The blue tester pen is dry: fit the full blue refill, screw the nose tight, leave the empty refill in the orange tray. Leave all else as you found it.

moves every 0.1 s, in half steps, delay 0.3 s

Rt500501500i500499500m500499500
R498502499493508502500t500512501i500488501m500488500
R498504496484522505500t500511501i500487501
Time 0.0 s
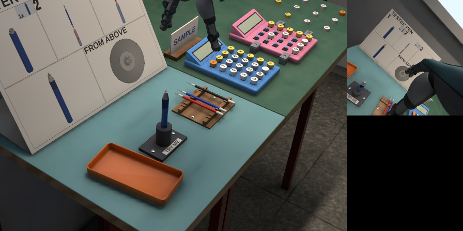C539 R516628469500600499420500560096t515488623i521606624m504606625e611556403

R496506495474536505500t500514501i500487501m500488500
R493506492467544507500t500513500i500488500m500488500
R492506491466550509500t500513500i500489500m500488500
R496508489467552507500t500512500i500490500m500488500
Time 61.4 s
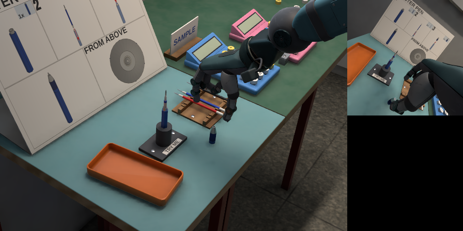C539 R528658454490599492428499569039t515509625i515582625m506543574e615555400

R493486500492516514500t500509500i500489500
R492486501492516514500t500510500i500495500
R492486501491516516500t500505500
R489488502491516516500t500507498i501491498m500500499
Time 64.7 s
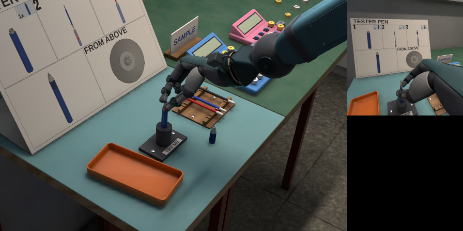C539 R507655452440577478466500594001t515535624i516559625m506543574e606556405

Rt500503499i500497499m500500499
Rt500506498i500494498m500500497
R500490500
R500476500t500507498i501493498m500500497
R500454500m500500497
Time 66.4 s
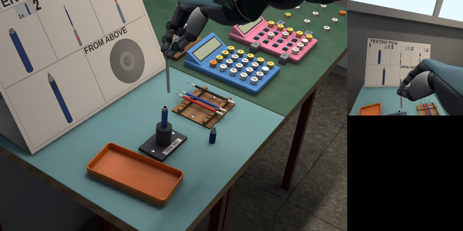C539 R506625449451585480452493588000t515539624i516555626m506545565e622555396

R488518466537452478500
R488522466537452481500
R490526467536452482500
R493530467536452482500
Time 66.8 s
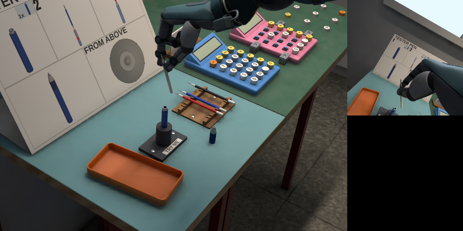C539 R505628443472596492424483562000t515539624i516555626m506545564e620555397

R493536470536452482500
R493542472536452482500
R495546474538452483500
R497548475538450486500
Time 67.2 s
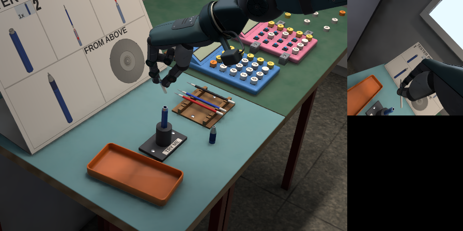C539 R504633437486598512405483526000t515539624i516555626m506545564e617555398

R497550475538452486500
R498552476536452485500
R498554476537452488500
R500552477537452488500
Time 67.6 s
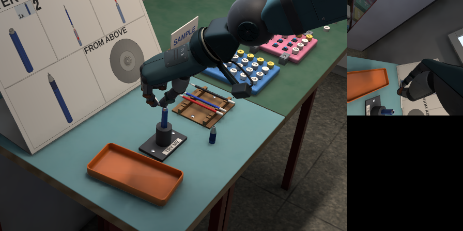C539 R503643433489593535401494487000t515539624i516555626m506545564e612555399

R501552476537450488500
R500552477537450488500
R501552478536452489500
R502548481532456491500
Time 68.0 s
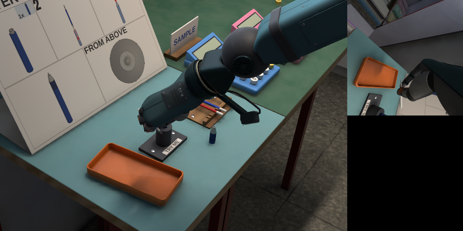C539 R502653429482582554412511454000t515539624i516555626m506545564e607556400

R502540484528464493500
R500524490515478496500
R501508496506492499500
hold
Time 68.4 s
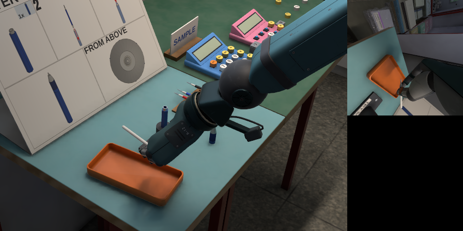C539 R502664426467568565434533433000t515539624i516555626m506545564e600557401

hold
R502508501506490492500
R504518505514482485500
R506524509517474480500
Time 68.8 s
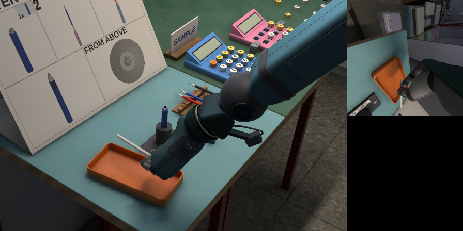C539 R502667424462564567441539429000t515539624i516555626m506545564e598558401

R507526510519472479500
R507532508515478484500
R504536505508486489500
R503532502
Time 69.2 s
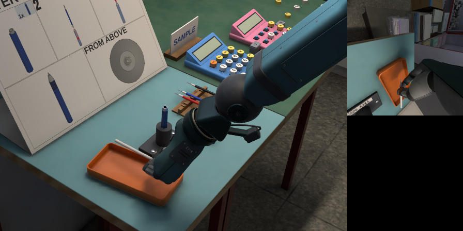C539 R502670425460562568454550427000t515539624i516555626m506545564e596558401

R502522501
R502510501
R500504500500500500500
hold
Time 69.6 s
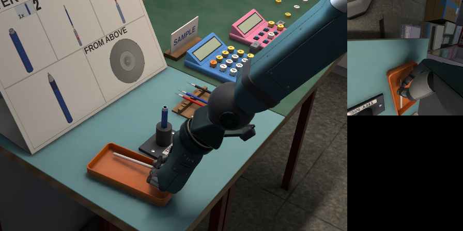C539 R503677426457560567468559426000t515539624i516555626m506545564e590560402

hold
Rt501504499i501496499
Rt500501500i500499500
Rt500499500i500501500
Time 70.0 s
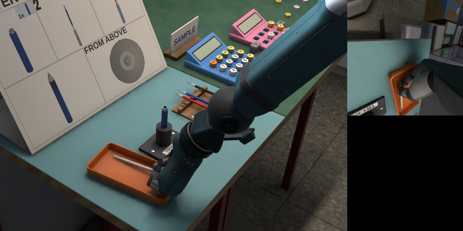C539 R503678426457560567468559426000t515538624i516555626m506545564e589561402

Rt500497500i500504500
R500500500t500496500i499506500
Rt500493499i499509500m500500502
Rt500495499i498510500m500497505
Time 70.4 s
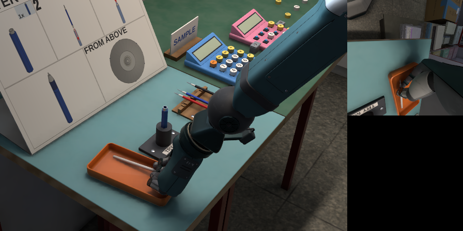C539 R503678426457560567467559426000t515536625i516555626m506545564e589561402

Ri499510500m500499504
R500498500t500499500i499510501
R500484500i498510502m500500502
R500464500t500501500m500500502
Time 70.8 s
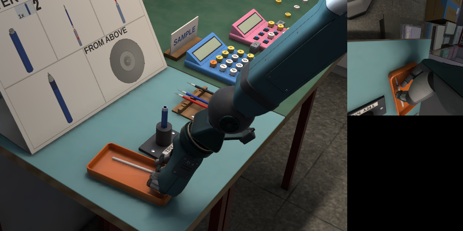C539 R503678426457560567467559426005t515531624i516559624m506543568e589561402

R499442502t500501500i499502501m500500502
R499432502i500496500m500500502
R499440502i501494500m500500502
R500456500m500500502
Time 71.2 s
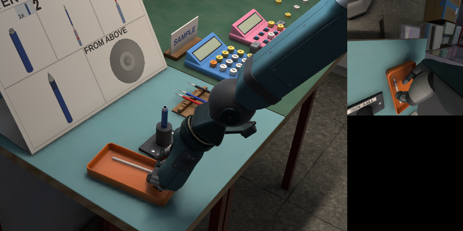C539 R503673426457560567468559426010t515530624i514569626m506543570e592560402

R499476502m500500502
Rm500500502
R500500503
hold
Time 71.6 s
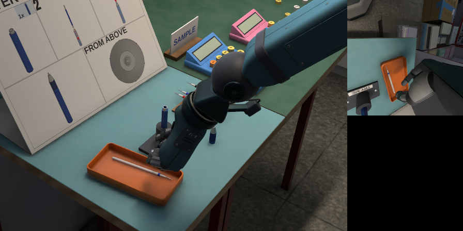C539 R503661426457560567468559426007t515531624i515563626m507543572e601557400

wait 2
Rt500499500i500502500m500500501
Rt500490502i500513502m499501510
Rt500475503i501527502m498514534
Rt500464500i504535499m496544548
Rt500466496i504529496m498558539
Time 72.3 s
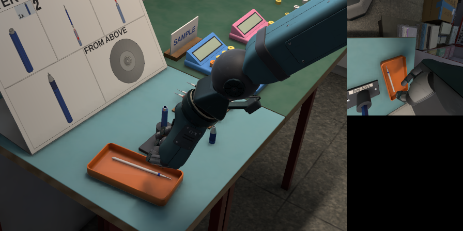C539 R503661426457560567468559426007t515531624i515563626m507543574e601557400

Rt500479496i505518496m500544518
Rm501527502
hold
hold
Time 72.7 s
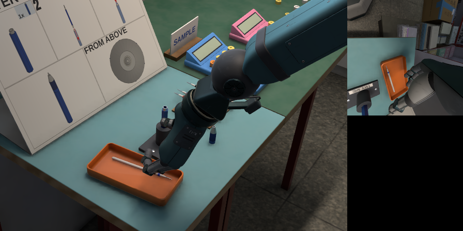C539 R503661426457560567468559426075t515498626i518598626m503579623e601557400

R502488511495512496500t500508501i500494501m500495500
R502474524488522493500t500511501i500483501m500488500
R501468531486528492500t500515501i500484501m500488500
R500468533484530491500t500512500i500487500m500488500
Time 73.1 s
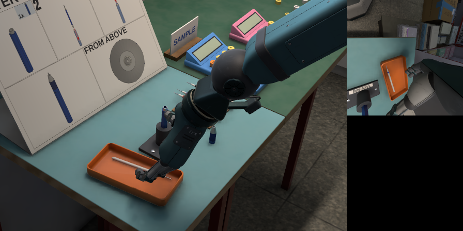C539 R503661426457560567468559426096t515488623i521606624m504605625e601557400

R501468536484532491500t500512500i500487500m500488500
R501468536486532492500t500513500i500487500m500488500
R502468537486532492500t500513500i500488500m500488500
R502470537486532492500t500511500i500488500m500488500
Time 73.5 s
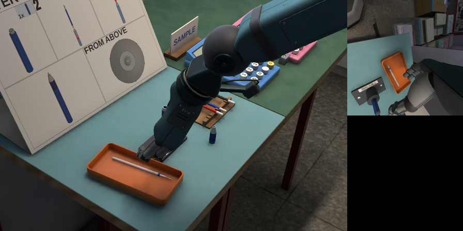C539 R504655432474569568457554428072t515503624i521589625m504592625e601557401

R502474537488532493500t500510500i500488500m500488500
R502478537488532493500t500509500i500490500m500488500
R502480537488532493500t500510500i500495500m500493500
R502484537488534493500t500503500i500497500m500495500
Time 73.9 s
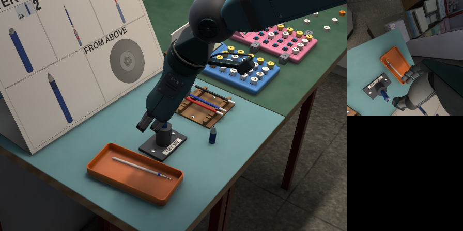C539 R505649439494577564443550434043t515517624i521573625m504577625e599558403

R502488537489534494500t500504500m500496500
R501490538491534496500t500502499i500498499m500499499
R503492540491534496500t501511497i500493498m500497499
R504494538491534496500t501504499i500498500m500499500
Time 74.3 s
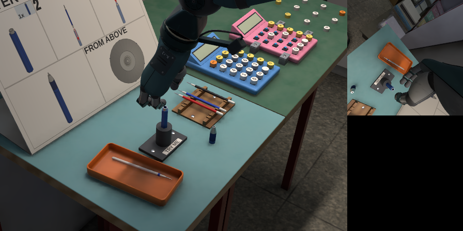C539 R506645446513582556431548445023t515527625i521564625m504566625e596559406

R504498538490534497500t501510497i499494498m500496499
R504500538491536498500t501515495i499491497m500494498
R503502540491536498500t499496502i500504501m500501501
R503502540491534496500t499491503
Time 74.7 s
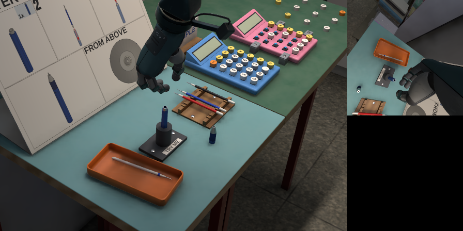C539 R507643453528585544421546461012t516534623i521559624m504563625e591561410

R501502538492534497500
R503502540492536497500
R504500538492536497500
R504502538492534497500
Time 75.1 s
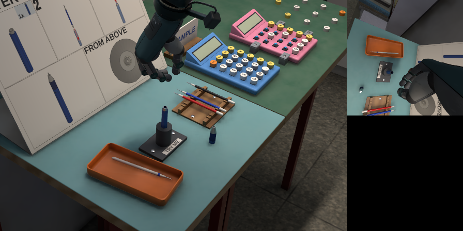C539 R508643460540587529414546479010t515535623i521560625m504562625e587563414

R503502540494534498500
R503502540494536498500
R504502538492536497500
R503504540492534497500
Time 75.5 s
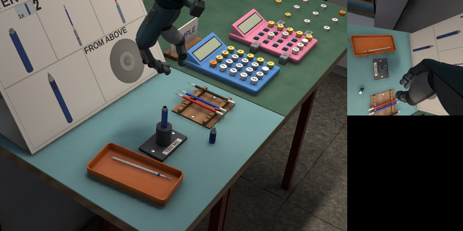C539 R509644468547587512412548500017t515531624i521563625m504563626e584566419

R503506540492534497500
R504510541492534497500
R504516541495534496500
R503522542495532496500
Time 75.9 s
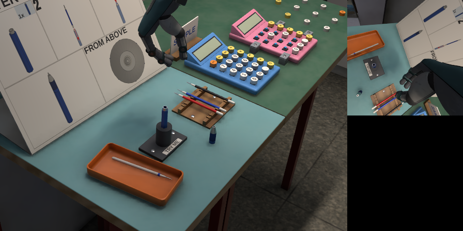C539 R510644475550586495416550520018t515531624i521563625m504563626e580570425

R504532541494528495500
R503542540494524495500
R503550532495516496500
R502554527497510498500
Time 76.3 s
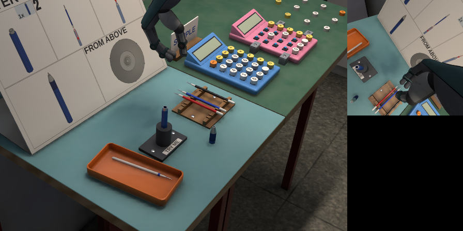C539 R510647483549584478424554538018t515531624i521563625m504563626e577575432

R503554522497504498500
R501554521497502498500
R501552518497502498500
R501544516498502499500
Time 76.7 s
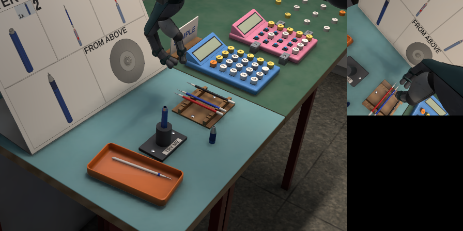C539 R511657490548582469432558545018t515531624i521563625m504563626e573582438

R501524508498502499500
R500508503
R500500500
hold
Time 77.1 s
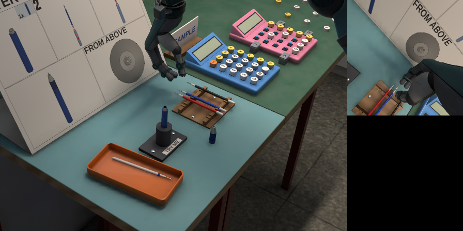C539 R511668494550580466434560545018t515531624i521563625m504563626e570588443

R501502498
R501518498
R504532498
R509534494
R516528489
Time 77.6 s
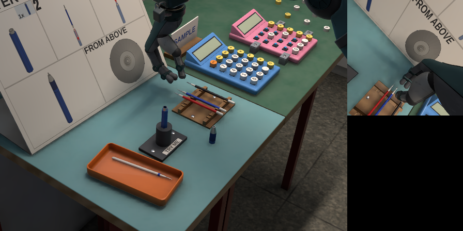C539 R511669494550580465435561545018t515530624i521563625m504563626e570589443

R522516484502500501500
R526504482
R526498482
R525500484
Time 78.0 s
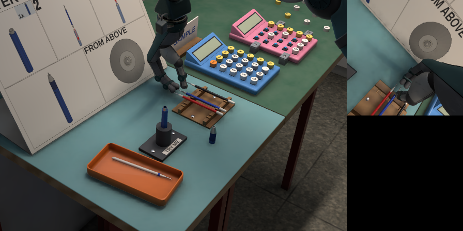C539 R513676493550579465435561545018t515530624i521563625m504563626e570589443

R521500486
R517500488
R509500494
R504498498
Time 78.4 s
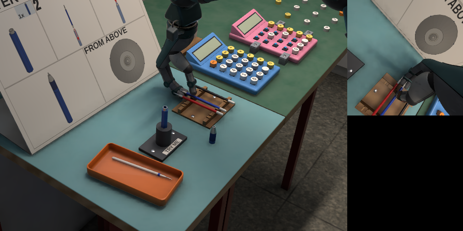C539 R519676489549580466434560546018t515530624i521563625m504563626e574583441

R503492502
R505486504
R506478502
R508474496
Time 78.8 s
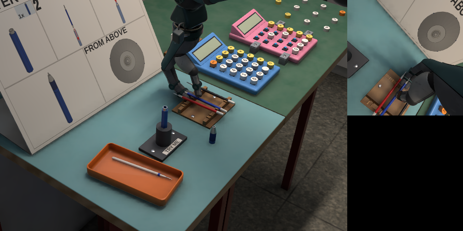C539 R521676488549580466434560546018t515531624i521563625m504563626e575581439

R516470489
R521466486502500501500
R523464483505500504500
R523464483505500506500
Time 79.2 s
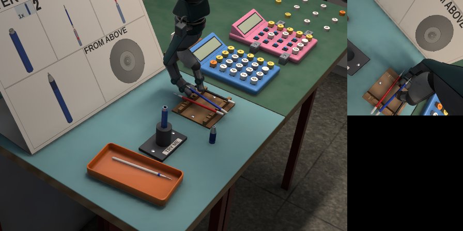C539 R522672488549580466434560546018t515530624i521563625m504563626e577579438

R525468481508500509500
R527474481510500510500
R527482481510500510500
R523488483508500509500
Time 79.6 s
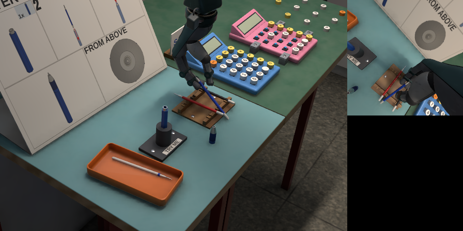C539 R527665484547582468432557547018t515530624i521563625m504563626e583572433

R513494490
R505498496502500501500
hold
R500500500
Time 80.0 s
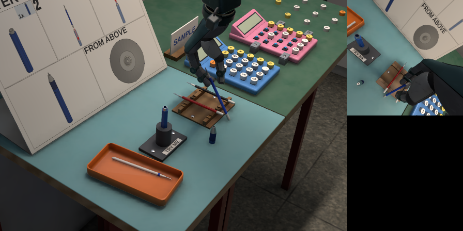C539 R532661480541588474429548551018t515530624i521563625m504563626e591565425

Rt500505500i500495500m500494500
hold
Ri500495500m500494499
Rt500504500i500494500m500494499
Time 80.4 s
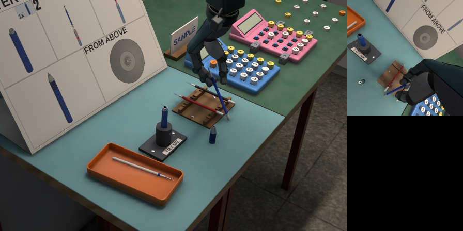C539 R532661480540588475428547551018t515530624i521563625m504563626e592564424

Rt500504500i500495500m500494500
Rt500504500i500494500
Rt500504500i500495500m500496500
Rt500504500
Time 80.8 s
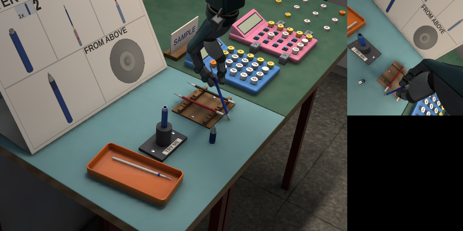C539 R532661480540588475428547551006t515536624i521558626m504556625e592564424

Rt500501500i500498499m500499500
hold
Rt500500499m500500499
hold
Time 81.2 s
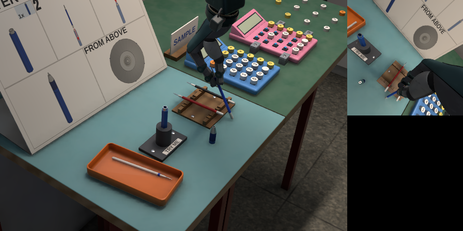C539 R532661480540588475428547551000t515539625i521552626m504552626e592564425

hold
hold
R500498500
R500486500
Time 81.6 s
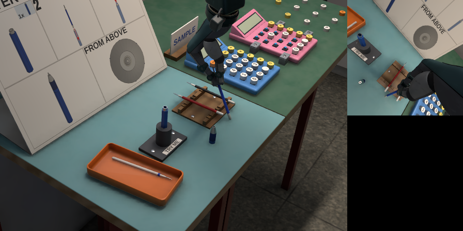C539 R532661480540588475428547551000t515538624i521548625m504552625e592564425

R498472499
R490456493500502503500
R482440487502504504500
R476422479502506507500
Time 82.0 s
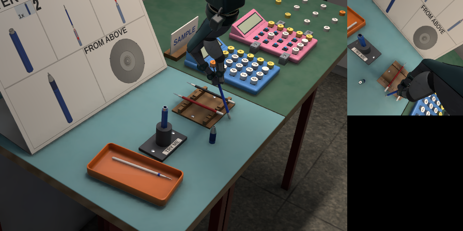C539 R532660480540588475428547551000t515538624i521548625m504552625e592564424

R469412474502506507500
R460414467502502507500
R449426461502498507500
R436446452502492507500
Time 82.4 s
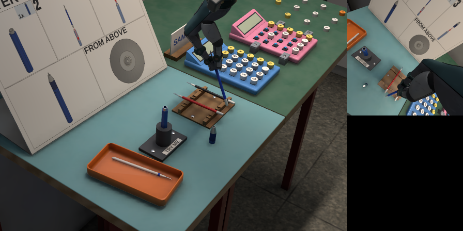C539 R529647477537590475428544554000t515537624i521548625m504552625e595562420

R427466444502486504500
R420482440502482504500
R422492438502482504500
R430498444502484504500
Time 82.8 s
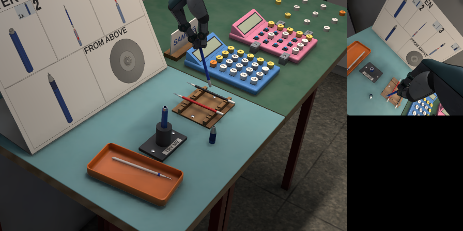C539 R518632470532592478425539554000t515537624i521548625m504552625e595561416

R444506455500486503500
R466518472500492503500
R487526488
R498518496
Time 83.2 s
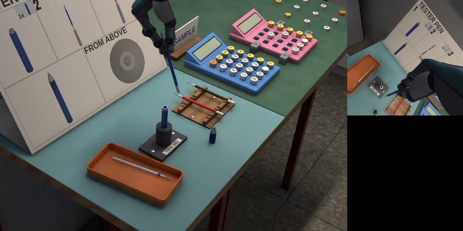C539 R502629458533593483418537544000t515537624i521548625m504552625e588563415

R498506499
hold
hold
hold
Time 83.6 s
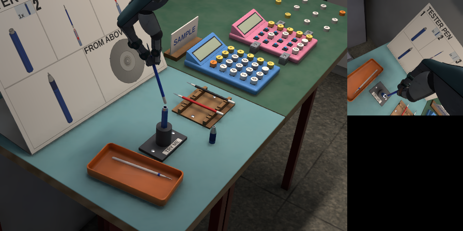C539 R498633455532593485416536541000t515537624i521548625m504552625e586564414

R501504498
R502506497
R502504497
R501502498
R500504500
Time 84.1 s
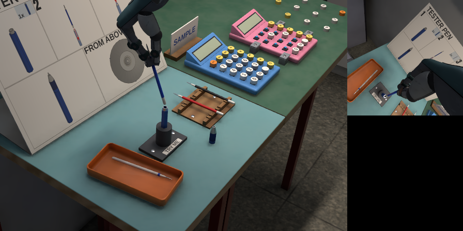C539 R498633454532593485416536541000t515537624i521548625m504552625e586564414

R502508501
R507506498502500507500
R515500494506500515500
R521494489511500521500
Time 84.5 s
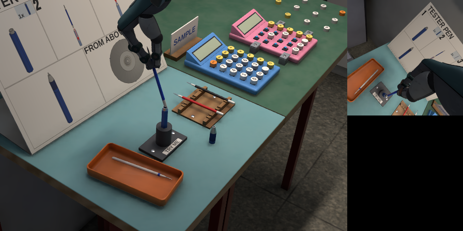C539 R498634454532593485416536541000t515537624i521548625m504552625e586564414

R524494488513500525500
R527496488513500525500
R527498488513500525500
R520502490511500521500
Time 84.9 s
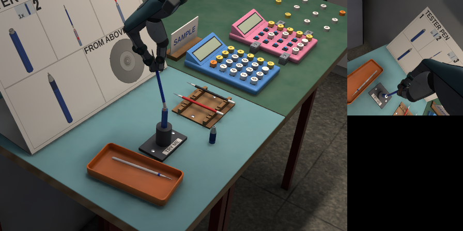C539 R500635453523597489413526543000t515537624i521548625m504552625e593560411

R513506492506500515500
R508506496504500508500
hold
hold
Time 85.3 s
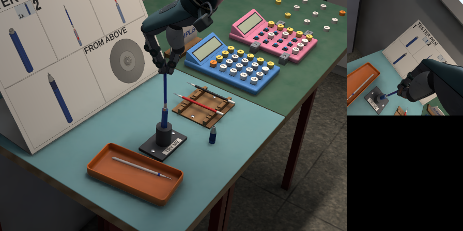C539 R505635451505600498410506544000t515537624i521548625m504552625e605556404

hold
R499512502
R499526502
R500538500
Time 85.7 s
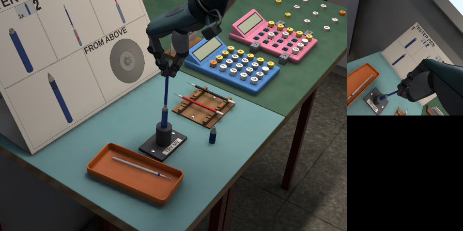C539 R506636450502600500410502544000t515537624i521548625m504552625e608556403

R501544498
R500554500
R500560500
R500554500
